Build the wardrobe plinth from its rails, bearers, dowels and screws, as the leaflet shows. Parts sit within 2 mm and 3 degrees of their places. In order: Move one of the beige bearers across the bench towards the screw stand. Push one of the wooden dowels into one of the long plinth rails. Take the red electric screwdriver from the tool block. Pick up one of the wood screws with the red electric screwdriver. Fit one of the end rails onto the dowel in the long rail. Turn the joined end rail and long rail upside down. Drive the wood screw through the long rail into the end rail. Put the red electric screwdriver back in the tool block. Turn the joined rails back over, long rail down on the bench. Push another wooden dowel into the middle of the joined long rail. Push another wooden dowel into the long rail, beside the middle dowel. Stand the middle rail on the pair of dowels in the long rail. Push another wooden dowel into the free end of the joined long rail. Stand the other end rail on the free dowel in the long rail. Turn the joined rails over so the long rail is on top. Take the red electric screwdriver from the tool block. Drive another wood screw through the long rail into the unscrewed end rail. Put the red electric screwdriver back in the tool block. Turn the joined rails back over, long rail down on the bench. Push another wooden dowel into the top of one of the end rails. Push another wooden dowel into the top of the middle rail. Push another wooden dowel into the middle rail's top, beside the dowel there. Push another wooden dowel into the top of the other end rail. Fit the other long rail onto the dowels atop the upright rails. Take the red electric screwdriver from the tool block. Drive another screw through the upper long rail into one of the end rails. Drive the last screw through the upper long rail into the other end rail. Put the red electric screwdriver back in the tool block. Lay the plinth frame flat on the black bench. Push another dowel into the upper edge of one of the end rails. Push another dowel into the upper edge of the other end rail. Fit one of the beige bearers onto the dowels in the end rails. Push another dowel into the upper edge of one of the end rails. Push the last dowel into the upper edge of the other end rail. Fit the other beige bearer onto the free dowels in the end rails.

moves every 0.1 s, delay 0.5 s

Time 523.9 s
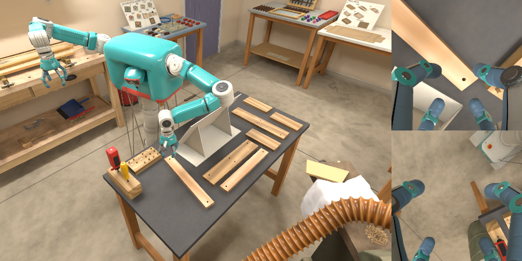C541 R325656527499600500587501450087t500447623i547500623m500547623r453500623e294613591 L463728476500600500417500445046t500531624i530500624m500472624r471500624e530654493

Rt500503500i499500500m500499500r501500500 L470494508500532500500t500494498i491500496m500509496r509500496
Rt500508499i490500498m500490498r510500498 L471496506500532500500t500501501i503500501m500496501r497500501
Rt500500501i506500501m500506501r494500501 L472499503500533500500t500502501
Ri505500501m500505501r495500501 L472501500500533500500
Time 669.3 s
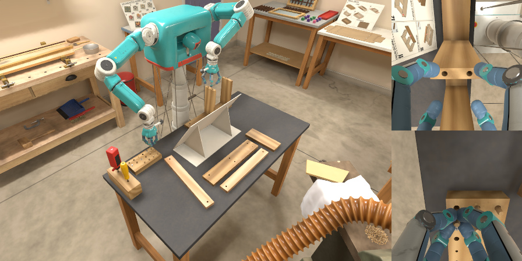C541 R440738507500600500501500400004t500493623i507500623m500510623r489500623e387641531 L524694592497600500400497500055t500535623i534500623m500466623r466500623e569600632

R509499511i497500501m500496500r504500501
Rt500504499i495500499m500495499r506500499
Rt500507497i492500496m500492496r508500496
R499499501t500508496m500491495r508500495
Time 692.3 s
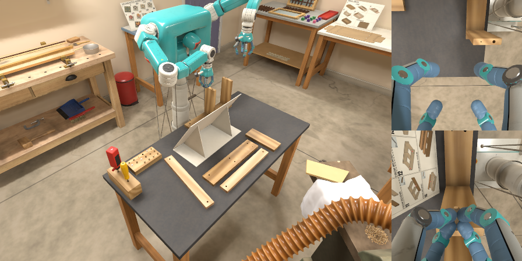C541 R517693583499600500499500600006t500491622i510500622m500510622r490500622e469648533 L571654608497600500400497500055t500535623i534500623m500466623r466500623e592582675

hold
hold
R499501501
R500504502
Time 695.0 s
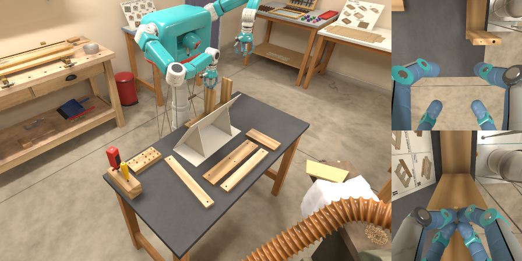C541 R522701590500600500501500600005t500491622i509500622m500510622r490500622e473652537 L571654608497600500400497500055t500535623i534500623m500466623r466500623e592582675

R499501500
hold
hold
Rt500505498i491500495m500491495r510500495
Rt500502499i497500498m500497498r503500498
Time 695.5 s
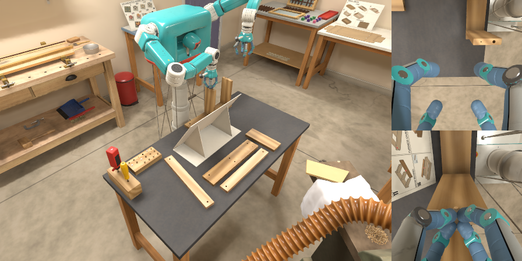C541 R522700589500600500501500600005t500491622i509500622m500510622r490500622e473652537 L571654608497600500400497500055t500535623i534500623m500466623r466500623e592582675

R499499501t500499500i501500500m500501500r499500500
Rt500498500i502500500m500502500r498500500
Rt500496500i504500500m500503500r497500500
Rt500495500i505500500m500504500r496500500
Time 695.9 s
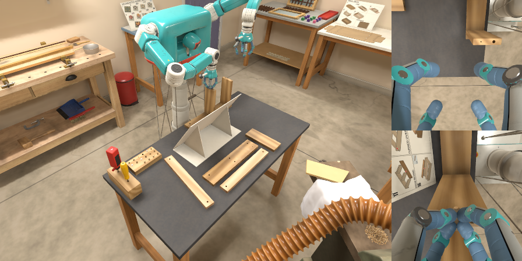C541 R522701589500600500501500600005t500491622i509500622m500510622r490500622e473652537 L571654608497600500400497500055t500535623i534500623m500466623r466500623e592582675

Rm500504500r496500500
hold
Rt500499501i502500501m500503501r497500501
Rt500498501i502500501
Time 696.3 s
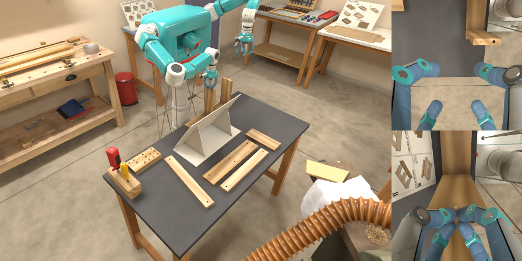C541 R522701589500600500501500600008t500489622i511500622m500511622r489500622e473652537 L571654608497600500400497500055t500535623i534500623m500466623r466500623e592582675

Rm500502501
Ri502500500
Rm500501500r499500500
R500496501
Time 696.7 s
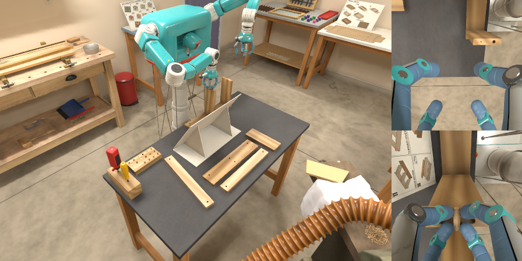C541 R522701589500600500501500600017t500485622i515500622m500515622r485500622e473652537 L571654608497600500400497500055t500535623i534500623m500466623r466500623e592582675

R500484501500499500500
R502470501501496498500
R509460500503489493500t500499500
R515456500505481488500
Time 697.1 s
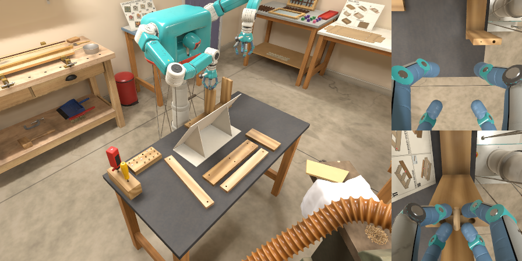C541 R522701589500600500501500600020t500483623i517500623m500517623r483500623e473652537 L571654608497600500400497500055t500535623i534500623m500466623r466500623e592582675

R518460500506476485500
R519468499506474483500
R518477498505473482500
R516484497503473480500
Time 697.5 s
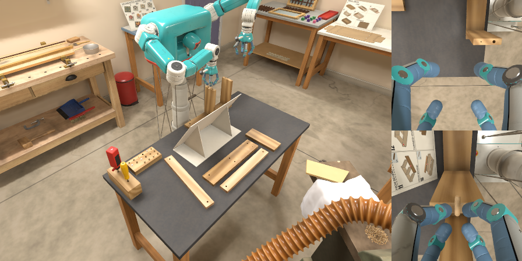C541 R524690589505600502493498600021t500483623i518500623m500517623r483500623e474647535 L571654608497600500400497500055t500535623i534500623m500466623r466500623e592582675

R514489495500474479500
R512492494498475479500
R510495494497476478500
R507496493495477478500
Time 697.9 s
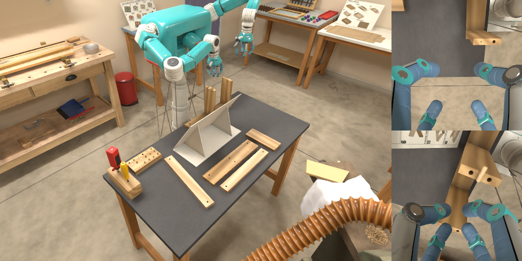C541 R533676589525595516455497589022t500482623i518500623m500517623r482500623e470642531 L571654608497600500400497500055t500535623i534500623m500466623r466500623e592582675

R504498492493477478500
R502499492493477477500
R500500492492478476500
R497501492491480476500
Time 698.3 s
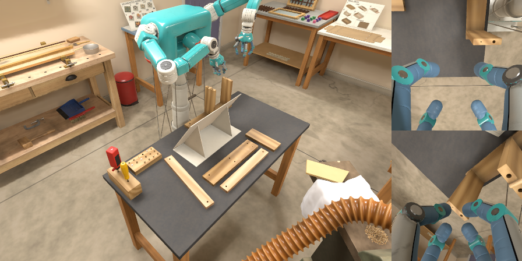C541 R539673587545585528427517566022t500482623i518500623m500517623r482500623e461645527 L571654608497600500400497500055t500535623i534500623m500466623r466500623e592582675

R494503492490481476500
R492505492489481475500
R489506493488482475500e468504497
R486507493488483475500
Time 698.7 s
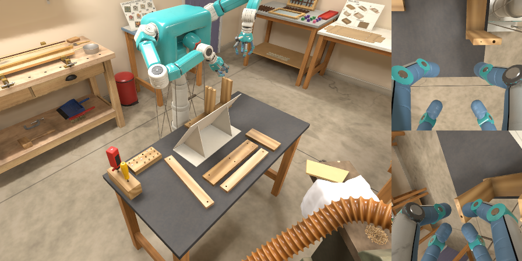C541 R541672584559573536420545539022t500482623i518500623m500517623r482500623e453649525 L571654608497600500400497500055t500535623i534500623m500466623r466500623e592582675

R485508494488484476500
R484509494489486477500e474496498
R483509495489488479500e475501501
R483510495489490480500e472522511
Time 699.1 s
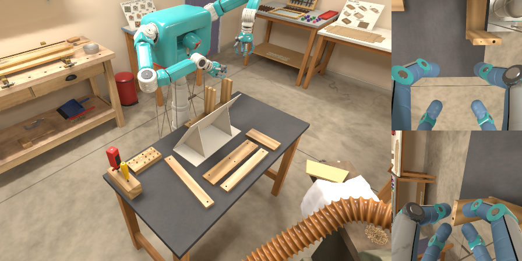C541 R538674580570555545435576507022t500482623i518500623m500517623r482500623e440654524 L571654608497600500400497500055t500535623i534500623m500466623r466500623e592583675

R482512496490490479500e469543523
R479516496490490478500e466557537
R476519496489490476500e467562550
R472526496488490474500e470561562
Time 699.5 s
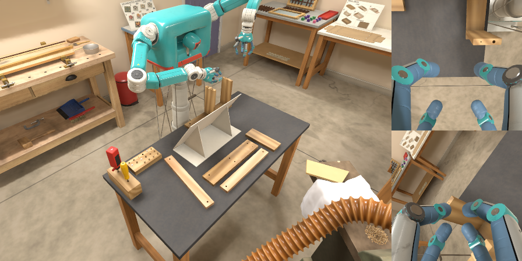C541 R531678578575537554470593479022t500482623i518500623m500517623r482500623e424653523 L571654608497600500400497500055t500535623i534500623m500466623r466500623e592582675

R467534496488490472500e476551564
R471536501489491473500e486536554
R482535508490493476500
R495529514493495484500
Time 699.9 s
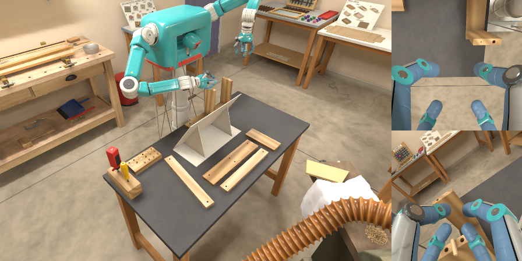C541 R522684576576521561505592462022t500482623i518500623m500517623r482500623e410675538 L571654608497600500400497500055t500535623i534500623m500466623r466500623e592583675

R507518516496497492500
R509508513
R505502506
hold
